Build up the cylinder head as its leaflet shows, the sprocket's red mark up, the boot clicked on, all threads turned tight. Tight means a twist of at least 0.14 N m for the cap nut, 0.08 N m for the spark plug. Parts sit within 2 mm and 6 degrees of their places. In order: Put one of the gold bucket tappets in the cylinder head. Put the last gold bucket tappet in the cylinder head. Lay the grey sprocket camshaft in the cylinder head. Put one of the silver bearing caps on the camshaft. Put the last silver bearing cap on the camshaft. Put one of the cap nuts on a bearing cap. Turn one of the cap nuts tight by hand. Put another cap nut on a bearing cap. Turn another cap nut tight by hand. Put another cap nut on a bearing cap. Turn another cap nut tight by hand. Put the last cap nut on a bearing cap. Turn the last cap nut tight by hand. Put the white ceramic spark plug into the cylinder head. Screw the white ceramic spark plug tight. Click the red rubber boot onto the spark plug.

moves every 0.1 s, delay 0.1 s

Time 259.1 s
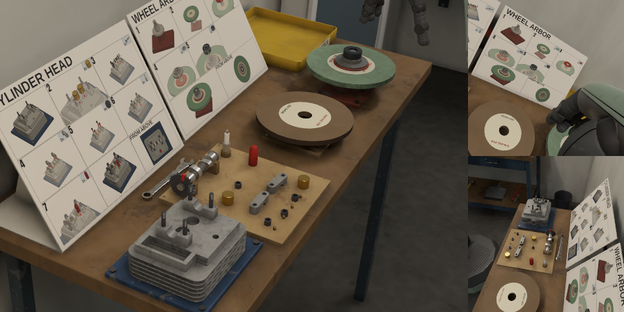C533 R588654608500600500431500572115t519487648i527625649m505626650r484626645e617647521

hold
Rm500498500
Ri497500500m500477498r500488501
Ri495500500m501448482r500451492
Ri493500499m502436455r502430465
Rm502455450r503441438
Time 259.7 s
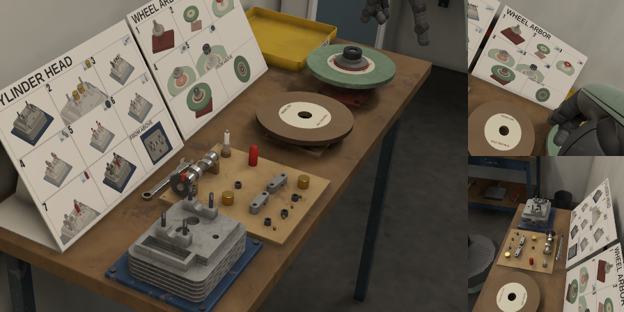C533 R588654608500600500431500572098t519487648i523624649m506584639r483591643e617647521

Rm502481465r503473446
Rr501495471
Rm500498492r500500491
Ri500501500m500500494
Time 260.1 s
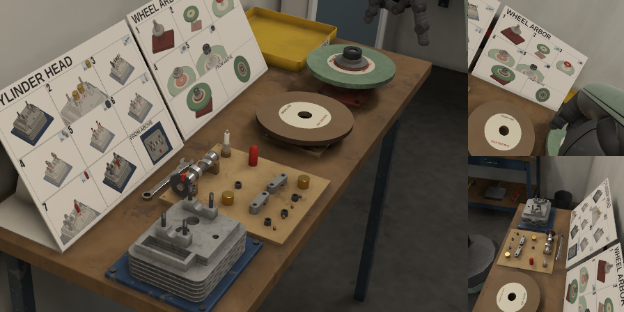C533 R588654608500600500431500572081t520487647i520621650m508553595r486548581e617647521

R495503497t500503501i500497500m500500496r500500499
R488508492500499500500t500507501i500493500
R480514486500497500500t500510501i500491500
R473519482500496500500t500511500i500491500
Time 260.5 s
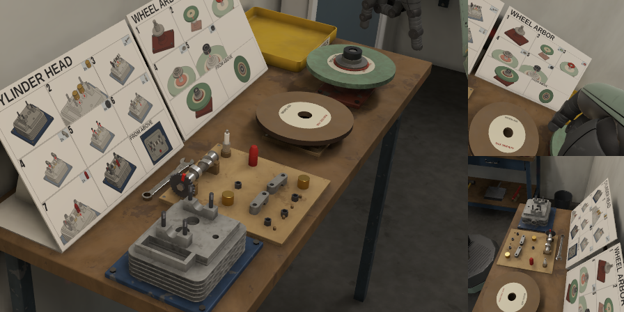C533 R584657606500600500430500571073t520492649i520615650m508553590r487548580e616649519

R467523478500496500500t500510500i500490500
R464525476500496500500t500510500i500490500
R463526476500496500500t500510500i500489500
R463527475500496500500t500511500i500489500
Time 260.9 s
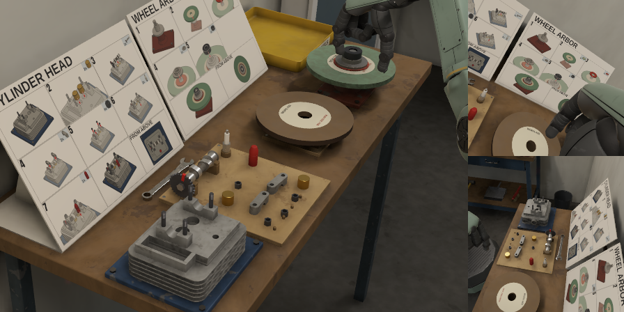C533 R569667597500600500426500567053t520505649i520602650m508553589r487548580e611655511

R463527475500496500500t500511500i500489500
R462527475500495501500t500510500i500490500
R462526475500495501500t500510500
R463526475500496500500t500510500i500495500
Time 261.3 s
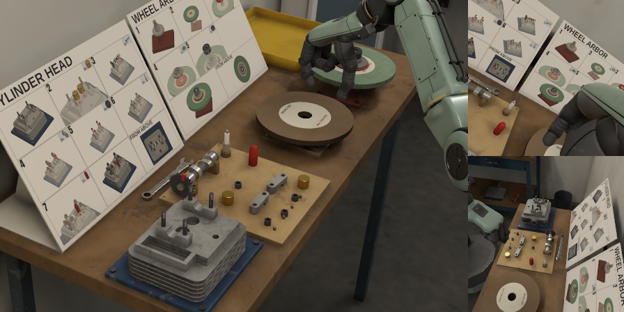C533 R552679586500600500421500562033t520519649i520589650m508552589r487548580e605660501

R463527475500496500500t500499500i500499500
R463527476500496501500t501507499i501488498m500500498r500500498
R463527475500495501500t500501500i500498500m500500501r500501500
R463526475500495501500t499504500i499499500m500500501r500500501
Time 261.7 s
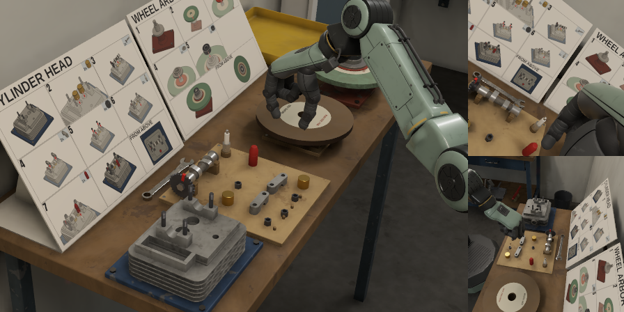C533 R535691576501600499417501556022t520525648i521581649m508552588r486548579e601663493

R464526476500496501500t500505499i500496499m500500501r500500501
R465525476501496501500t501516496i502484496m500500497r500500497
R467524478501496501500t500499500i500501500m500501500r500500499
R471522481500496501500t499496502i499508502m500500501r500500501
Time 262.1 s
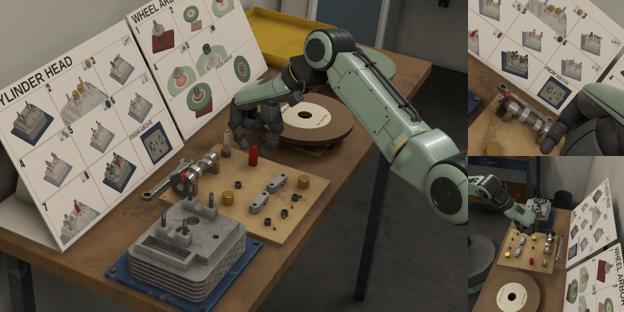C533 R518703566501600500414501551008t520536647i521573647m508552588r487549578e596665488

R477521485500497501500t499493502
R484520490500498501500
R491518494
R497514498
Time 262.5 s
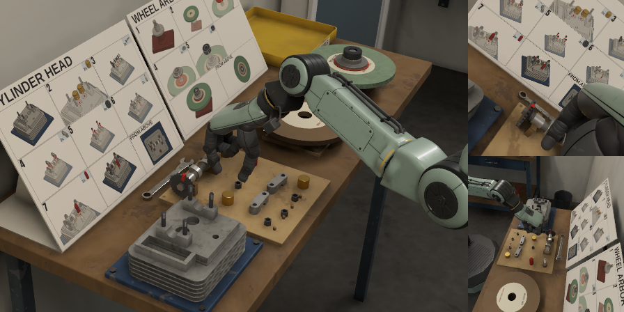C533 R509712560500600500412500547020t519529649i520583650m508552590r487548580e593665486

R500509500
hold
hold
R500501500
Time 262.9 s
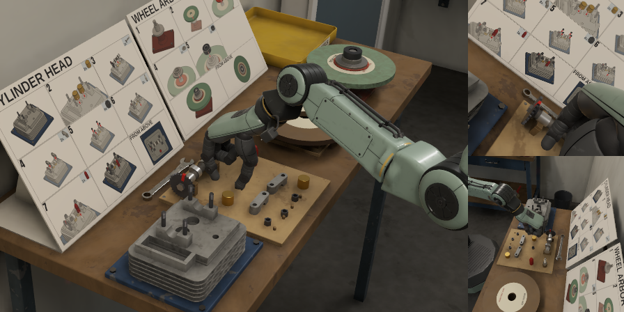C533 R509715560500600500412500547020t519529649i520584650m508552590r487548580e593665485

R501507499
R502513498501499499500
R501515498
R500514499500500500500
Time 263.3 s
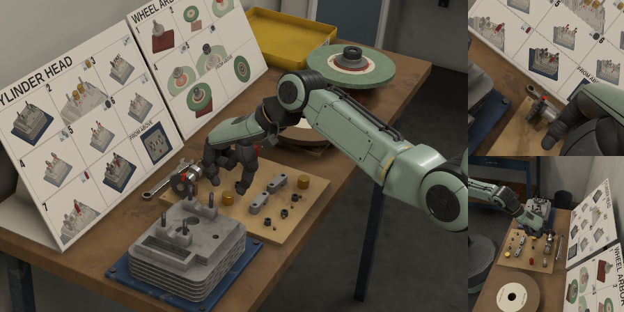C533 R509719560501600501411500546020t519529649i520584650m508552590r487548580e594665485

R501513499
R500509500
R500505500
hold
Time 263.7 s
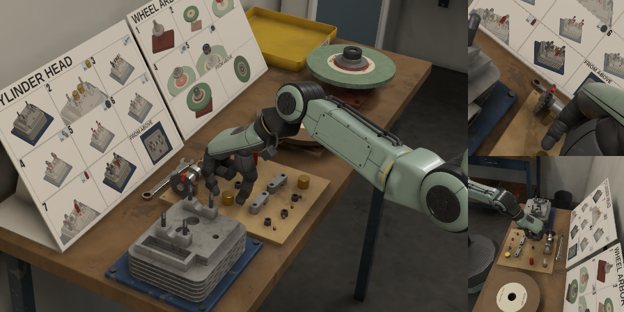C533 R509724559501600500411500546020t519529649i520584650m508552590r487548580e594665484

hold
Rt500502500i500498500
Rt500505500i500495500
Ri500495500
Rt500504500i500494500
Rt500504500i501494500
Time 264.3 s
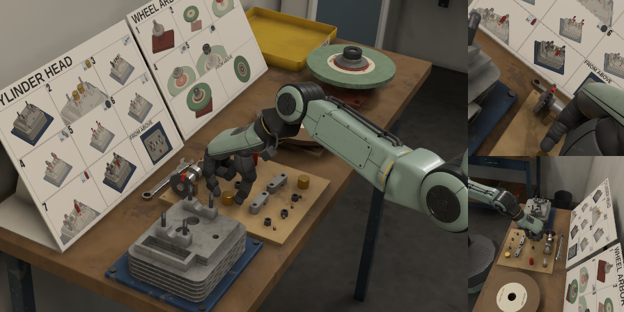C533 R509724559500600500411500546014t519533649i520580650m508552590r487548580e594665484

Ri501494500
Rt500504500
Rt500502499i500496499r500500499
Rt501506498i501493497m500500497r500500497
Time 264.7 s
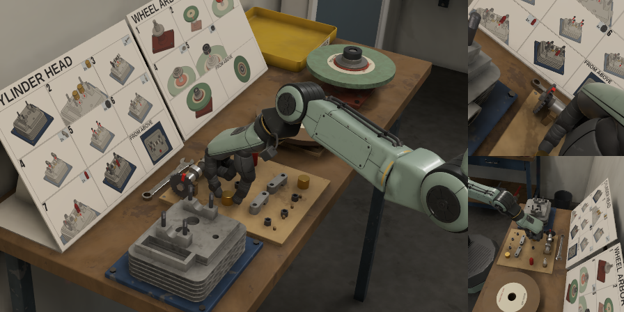C533 R509724559500600500411500546010t520535649i521575651m508552590r487548580e594665484

Rt501508498i501491497m500499496r500500496
Rt501509498
Rm500500496r500500497
Rm500500496r500500497
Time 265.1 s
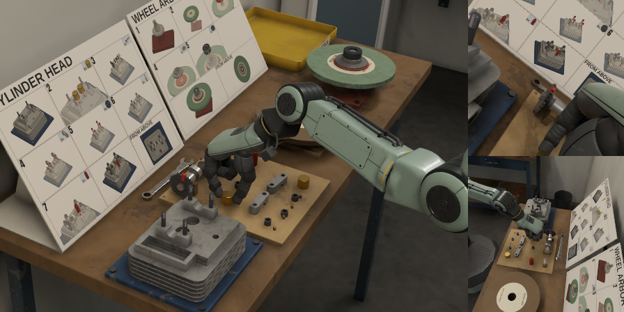C533 R509724559500600500411500546008t520536648i521574650m508552586r487548576e594665484

Rm500500496r500500497
Rm500500496r500501497
R500498500t501511497i502490497m500500496r500501497
R500490500t501515496i502486496m500500496r500501497
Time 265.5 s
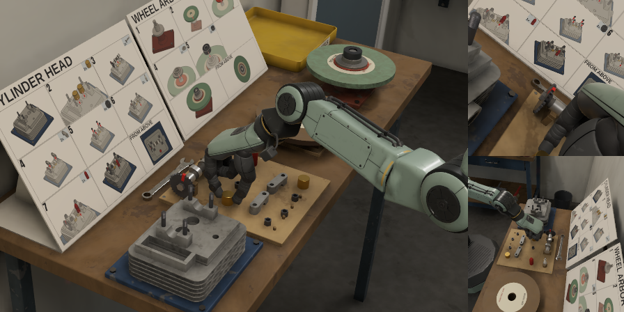C533 R509724559500600500411500546009t520536648i521574650m508552581r487549572e594665484

R500481499m500501497r500501497
R500470497i502485495m500501498
R498463493t501510498i501490497m500501498r500501498
R493462483t501508498i501491498m500501499r500502498
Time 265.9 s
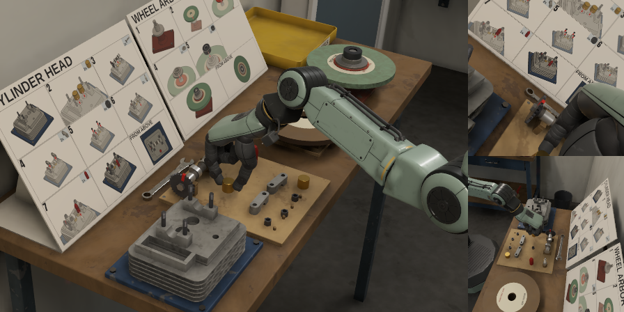C533 R509714559500600501412500547008t519536648i521574650m508553577r486550569e594665484

R489465472t502510497i502490497m500501499
R486471463t502512497i502488497
R484476459t502513497i502487496
R483478458t502515496i502485495
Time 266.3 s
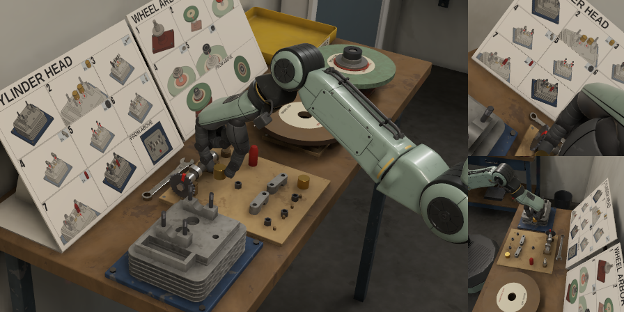C533 R503700546500600501412500547009t520536648i521574650m508554576r486552567e593666480

R483479458499500499500
R483479458
R483480458
R484489459
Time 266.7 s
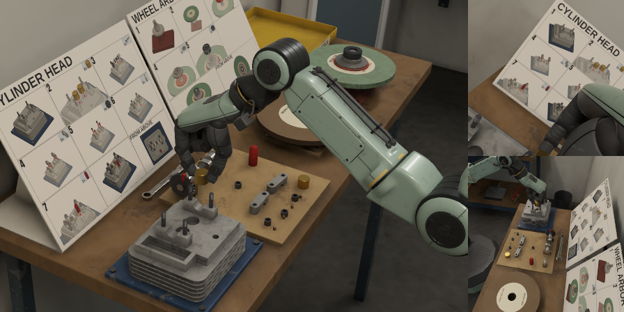C533 R495690527501600501412500547009t520536648i521573650m508554576r486552567e590667474

R485501463
R490516475
R495527488
R499529497
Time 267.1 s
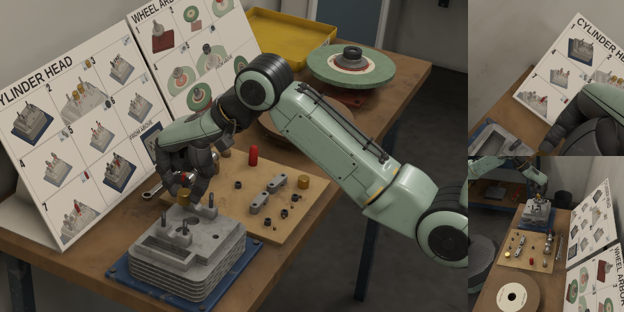C533 R489693514501600500412501547009t520536648i521573650m508554576r486552567e588668468

R500525500t501513496i502487496
R500518501500500500500t501515496i502486496
R501513500t502515496
R501507499t502512497i502488496
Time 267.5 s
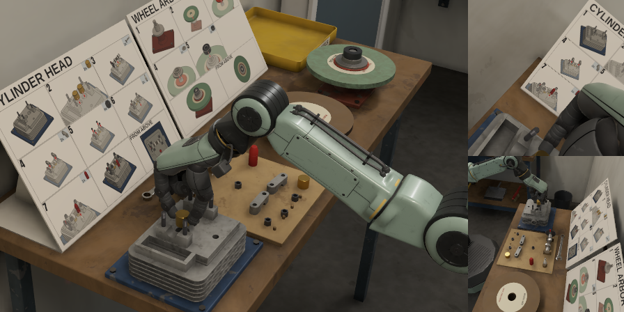C533 R489703514502600500412502547009t519536648i521574650m508554576r486552567e591669467

Rt501507499i501492498
Rt501506499i501494498r500499501
Rm500500501
R500500501
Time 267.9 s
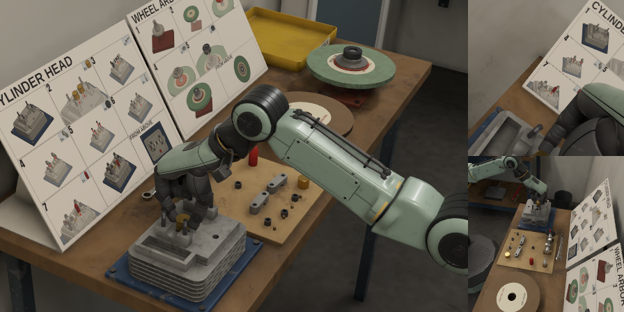C533 R489704513502600500412501547010t520536649i521574650m508554576r486551568e592669466

R500501501500500501500t501506499i501495499m500500502r500500501
R500502501500500502500t501505499r500500502
R500503501500500502500m500499502r500499502
R500503500i500495499m500499502r500499502
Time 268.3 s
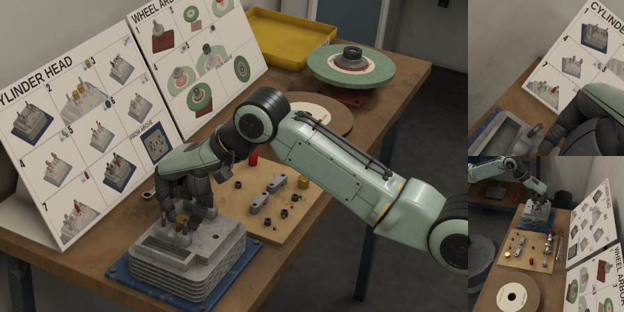C533 R489705514500600500412500547010t520536649i521575650m508554577r486551569e592669466

R500503500t500504499m500499502r500499502
R500504500m500500502
R500504500
R500503500m500500502r500500501
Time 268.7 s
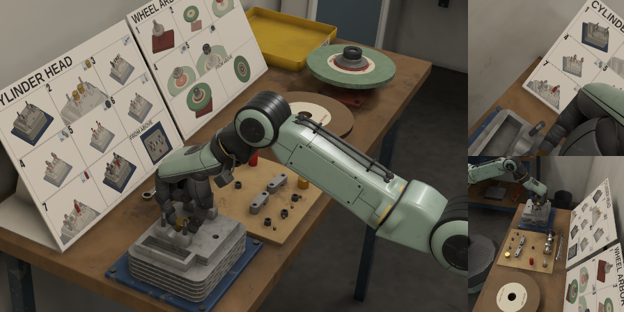C533 R489707514499600500412499547009t520535649i521575650m508553580r487550571e593670466

R500502500i501496499
hold
hold
Rt500503499i500497499
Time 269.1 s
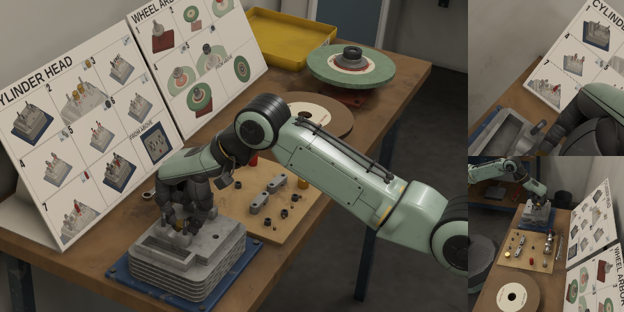C533 R489707514499600500412499547009t520535649i521575651m508553581r487550572e593670466

Rt500501500i500499500
Rt500499500i500501500
hold
Rt500499500i500501500
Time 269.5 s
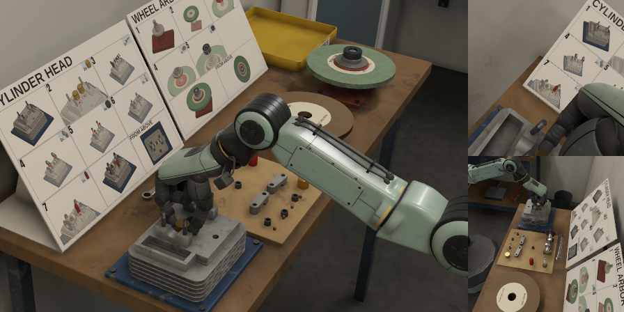C533 R489707514499600500412499547011t520534649i521576651m508553581r487550572e593670466

Rt500499500
Rt500497500i499504500m500500502r500499502
Rt500494500i499507500m500500503r500499504
Rt500492500i499509499m499501504r500499505
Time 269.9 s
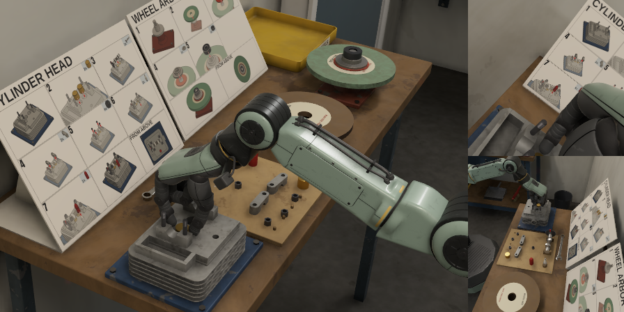C533 R489707514499600500412499547016t519531649i521580651m508553583r487549574e593670466

Rt500495500m499500503r500499505
Rt500498500m500500503
Rm500500503r500500502
hold
Rm500500502
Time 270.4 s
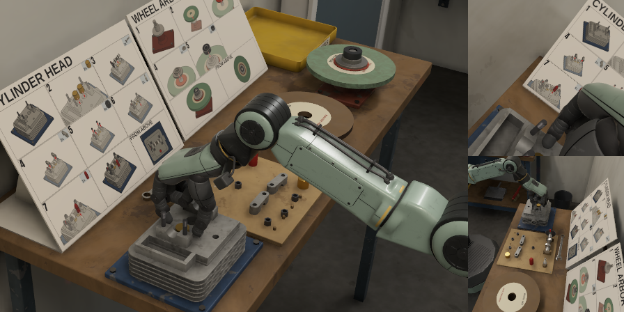C533 R489707514499600500412499547024t519526649i520586650m508553588r487548579e593670466

hold
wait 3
R500490500t500502500i500498500
R500480501500501500500t500504499
R502471503501503499500t500508498i500495499m500500497r500500497
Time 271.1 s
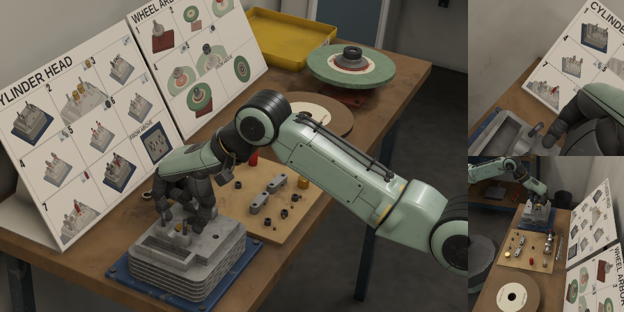C533 R489704514499600500412499547023t519527649i520586650m508553589r487549579e593670466

R507467508501506499500t500501500i500499500m500500501r500500501
R517475519502507499500t500500501i500499500m500500501r500500501
R527488530502507498500t500503500i500496500m500500499r500500499
R532499536502507498500t500499500i499501500m500500501r500500501
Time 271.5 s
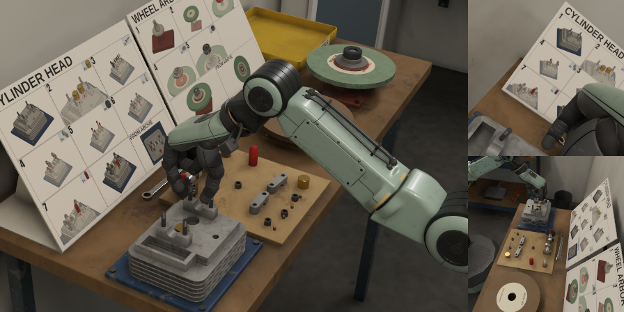C533 R495693520500600503416499554019t519530649i520583650m508552589r487549579e592669467

R532506537502508498500t500497500i499501500r500500501
R532509536502508498500
R531509536502508498500
R532509536502508497500
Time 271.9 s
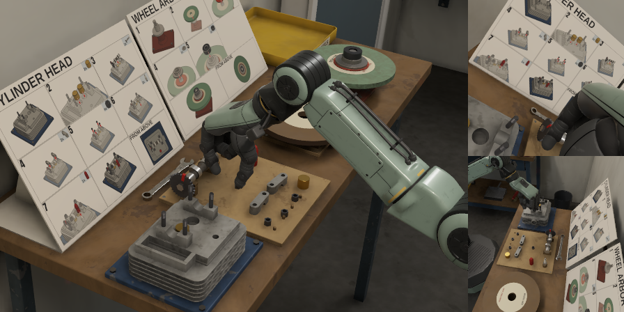C533 R510695536503600505423499564020t519529648i520584650m508552590r487549580e597670469

R532509536503507497500
R532509536503507498500
R532509536502508498500
R531509536502508498500
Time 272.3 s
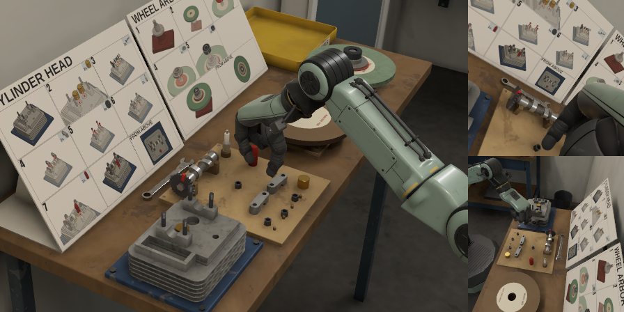C533 R525699551507600507431500572021t519529648i520584650m508552590r487549580e602671471

R531509536502508498500
R531509535502507497500
R529509533502507497500
R524512529502506498500
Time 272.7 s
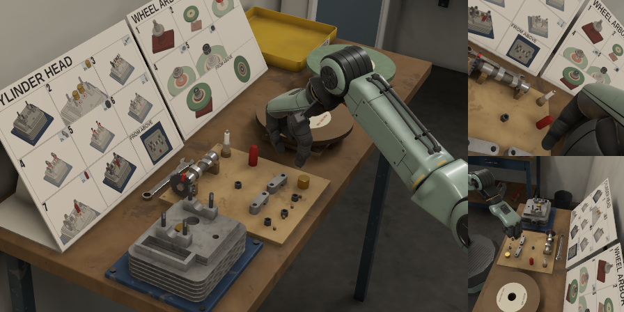C533 R541704568512599507441501581021t519528648i520584650m508552590r487549580e604670476

R520515523502505498500
R513519514502505498500
R506520507502504499500
R502518502
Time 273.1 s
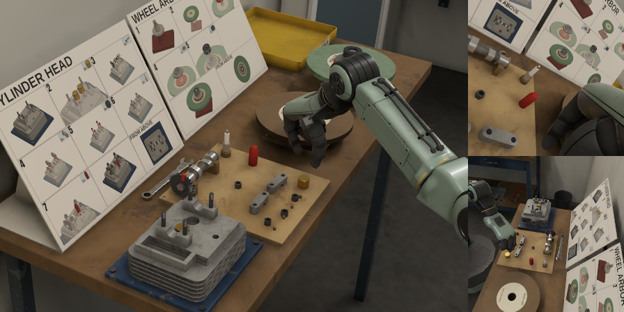C533 R547711575514599508446501584021t519528648i520584650m508552590r487549580e605670477

R500513500
R500507499
hold
hold
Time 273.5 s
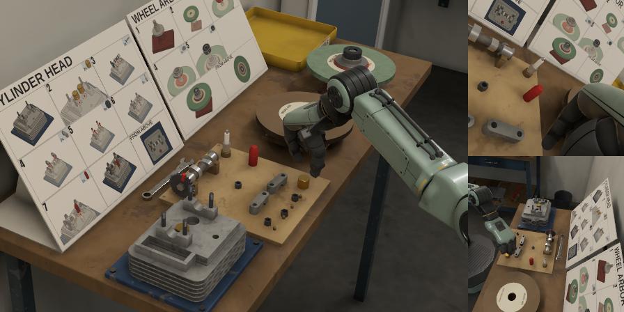C533 R548716576515599509447500585021t519528648i520584650m508552590r487549580e606671476

hold
R499506500500501500500
R498513501
R499515501
R500514501
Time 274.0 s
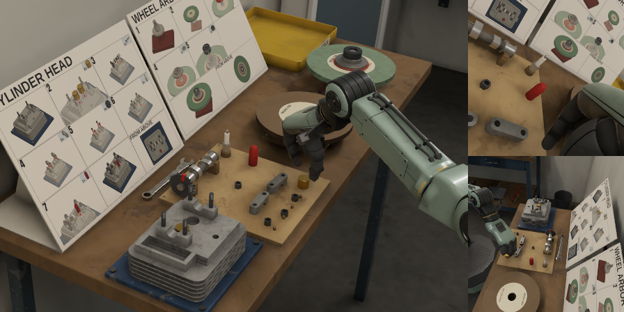C533 R547718576515599509448500585021t519528648i520584650m508552590r487549580e606671476

R500512500
R500509499
R500505500
hold
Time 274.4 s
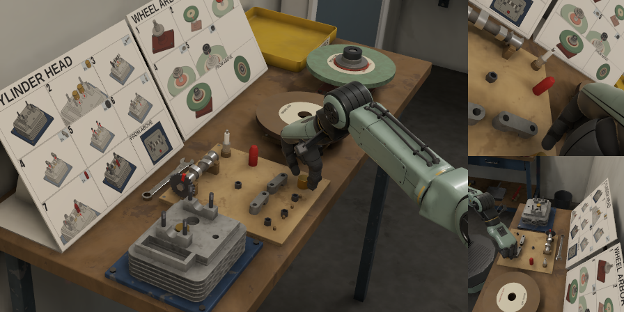C533 R547724576515599509448500585021t519528648i520584650m508552590r487549580e606671476

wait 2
Rt500503500i500498500
Rt500505500i500497500
hold
Rt500504500i500497500
